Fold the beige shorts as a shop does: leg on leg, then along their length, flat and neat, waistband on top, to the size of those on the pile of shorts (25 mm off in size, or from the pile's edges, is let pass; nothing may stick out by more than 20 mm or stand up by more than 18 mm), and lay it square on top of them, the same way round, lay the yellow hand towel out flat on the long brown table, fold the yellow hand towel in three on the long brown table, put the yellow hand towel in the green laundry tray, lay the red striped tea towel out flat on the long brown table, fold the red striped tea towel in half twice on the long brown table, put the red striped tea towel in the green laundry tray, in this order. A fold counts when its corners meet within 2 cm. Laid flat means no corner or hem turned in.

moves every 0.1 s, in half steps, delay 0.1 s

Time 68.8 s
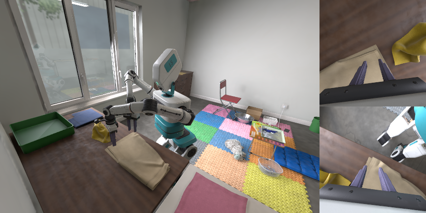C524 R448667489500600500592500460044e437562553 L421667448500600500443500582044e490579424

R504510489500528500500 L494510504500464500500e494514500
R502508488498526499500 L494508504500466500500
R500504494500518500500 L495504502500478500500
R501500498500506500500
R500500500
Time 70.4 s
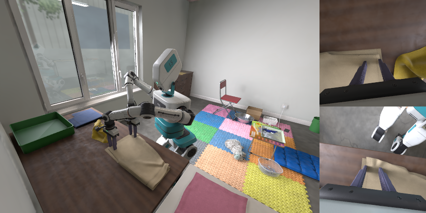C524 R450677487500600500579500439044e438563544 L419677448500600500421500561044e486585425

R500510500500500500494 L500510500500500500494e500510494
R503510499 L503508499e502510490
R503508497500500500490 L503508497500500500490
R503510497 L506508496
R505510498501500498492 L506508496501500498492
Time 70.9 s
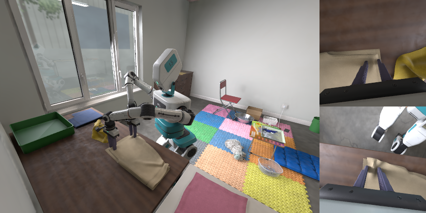C524 R450678486499600500579500439035e439563543 L420678448500600500421500561035e487586423

R506508496 L507508494
R505508498501500498494 L507508494501500498494
R508510497 L507508494
R508510497500500500494 L507508494498500499494
R508508497 L507508494
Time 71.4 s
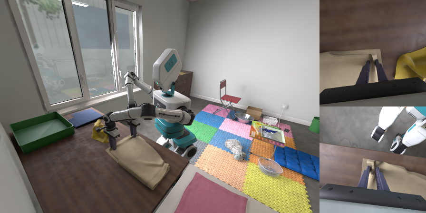C524 R451678485500600500579500439022e439563542 L421678447500600501421499561022e487586422

R505508498501500498492 L507508494499500497492
R508510497501500498492 L509508493501500498492
R508508497501500498494 L509508493
R508508497501500498494
R504510500501500498495
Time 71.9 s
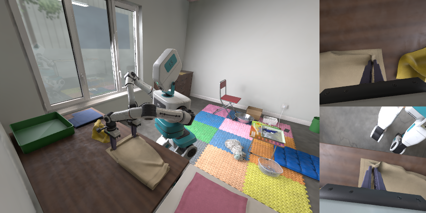C524 R452678484499600500579500439009e439563541 L422678446499600501421499561008e489585420

R504508500501500498495
hold
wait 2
R502500501 L501500496
R502492501 L501492496
R502486501 L501484498498500499495
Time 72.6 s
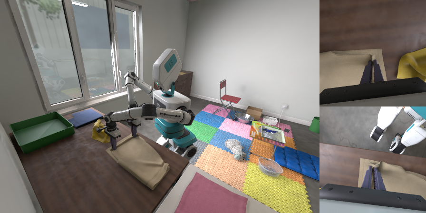C524 R453677484500600500579500439008e439563541 L423678445500600501421500561007e489585420

R499484502 L498480499
R495490502 L493488497
R490496498 L487496495
R488500498500500500500 L486502492
R489500500 L486500492
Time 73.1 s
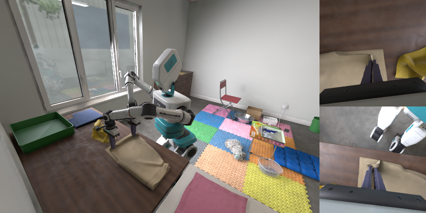C524 R451675484500600500579500439008e439562543 L421674445500600500421500561004e489584421

R489500500 L486500492
R492502499 L486502492
R496510500 L490508494
R499516504500500500510 L493514495499500502511
R496512505499500497507 L492510499498500499500
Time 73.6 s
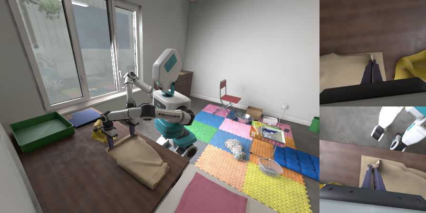C524 R449676483500600499579500439008e438563543 L418675444501600500421500561004e487587422

R495504509498500495522 L490508503495500496526
R491500512498500495500 L488508504493500495500
R491500512496500494531 L487506506495500496540
R490498509496500494500 L488500508495500496519
R491500507498500495500 L493498508495500496500
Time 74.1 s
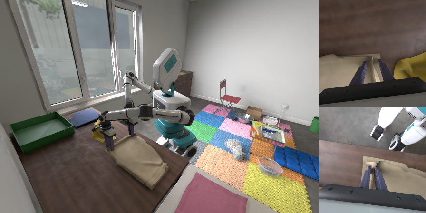C524 R447676485504600496579494439025e435565548 L416676445505600497421506561045e484590427

R494500504 L496500505497500497500
R497500501498500499500
hold
hold
hold
R500502500500500500503 L503502499
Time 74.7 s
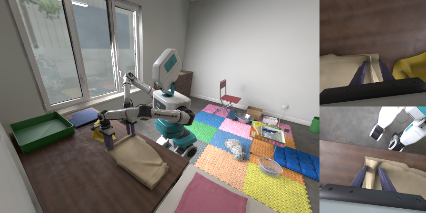C524 R446676486506600495579492439045e434566551 L415676446507600495421508561045e482592431

R498502499500500500505e493510502 L504504500500500500503
R497504501 L503506499500500500503
R497504501 L502506501500500500503
R498506499 L502508501500500500503
R500508500 L502508501
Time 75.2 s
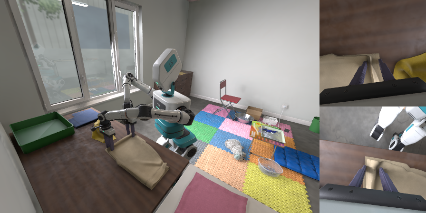C524 R445677486506600495579492439050e433568552 L416677445507600495421508561048e482592431

R500510500 L502508501500500500497
R500510500e491516501 L500508500
R500514500e486522503 L500510500
R500516500501500498494e486522503 L502512501501500498497
R503516499 L503514499
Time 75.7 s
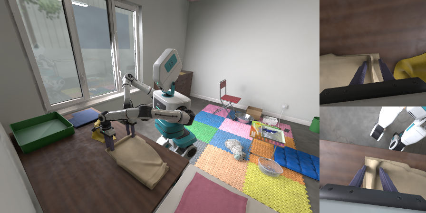C524 R445678486505600495579493439050e431571552 L416678446506600495421507561042e482592430

R503516497497500497490 L506512496499500497495
R506516496498500495490 L507512494498500495500
R508516497498500495492 L506512496498500495494
R508516495 L508512495
R508516495496500494490 L508512495498502495495
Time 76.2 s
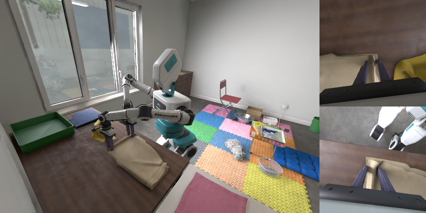C524 R446678486506600495579492439040e431571552 L416678445506600495421508560032e482592430

R508516495 L508512495496502494500
R508516495496500494500 L506512496496500494495
R510516495496500494492 L508512497e496514499
R510516495496500494490 L506512496498500495495e500516496
R510516495496500494494 L507512494
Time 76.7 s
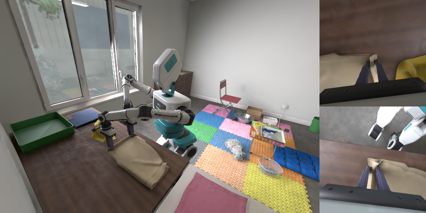C524 R447678485508599493578490439024e430572553 L417678444509599493421511560022e482593430

R510516497498500495490 L506512496498500495491
R510516497498498495491 L509512493497500497491
R510514495500498496493 L509512493499500497494
R510514497499500497494 L507512494499500497494
R507514498501500498495
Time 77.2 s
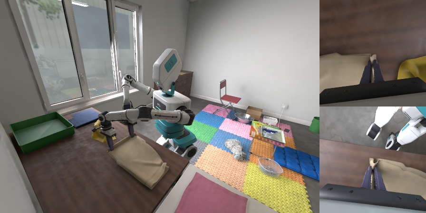C524 R448678484510599491579487440009e429573553 L419678443510599492421513560008e482593430

R504514500501500498500
hold
hold
R507492498 L507490494
R513470494 L512468492
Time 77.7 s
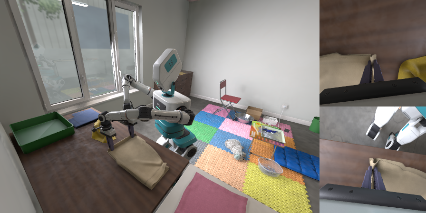C524 R449678483511599491579486440008e430573553 L419678443511599491421514560008e482593430

R517458489 L515456489501500503500
R520460486501500503500 L518458486
R519464484503500503500 L520464482503500503500
R522466483503500503500 L521466485
R522464483503500503500 L521464485504500501500
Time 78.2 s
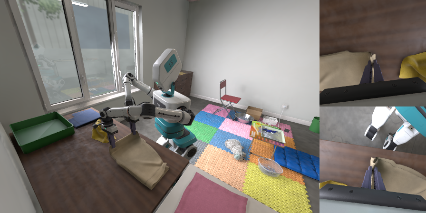C524 R454667480509599493579488439008e433568551 L424667439509599493421511561007e487585423

R523464485503500503500 L521464485504500501500
R521466485 L522466483503500503500
R522466483504500501500 L522466483
R525468480503500503500 L525468480501500503500
R532470478503500503500 L530470477503500503500
